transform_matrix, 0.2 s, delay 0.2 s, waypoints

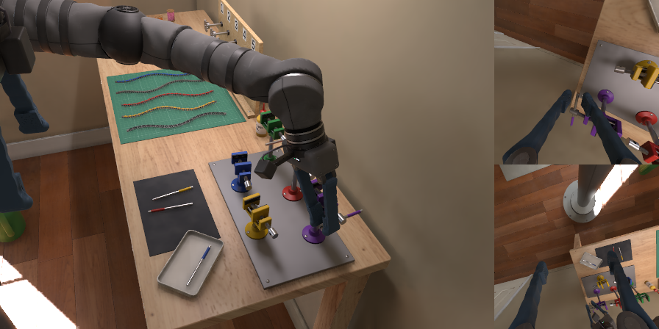R 327 -94 364, 0 0 -100, -14 99 0, 124. L 747 -19 131, 26 -29 -92, -33 87 -37, 22. Camera 540 -472 677, 10 74 -66, 99 -10 4
right matrix: -0.991 -0.137 -0.001 0.327 -0.137 0.991 0.001 -0.094 0.001 0.001 -1.000 0.364; gripper: 0.124
left matrix: -0.906 -0.331 0.264 0.747 -0.403 0.867 -0.293 -0.019 -0.132 -0.372 -0.919 0.131; gripper: 0.022

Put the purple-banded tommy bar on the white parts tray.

right matrix: -0.991 -0.138 -0.001 0.327 -0.138 0.990 0.001 -0.094 0.001 0.001 -1.000 0.364
left matrix: -0.905 -0.332 0.266 0.747 -0.403 0.867 -0.293 -0.020 -0.133 -0.372 -0.919 0.130; gripper: 0.000
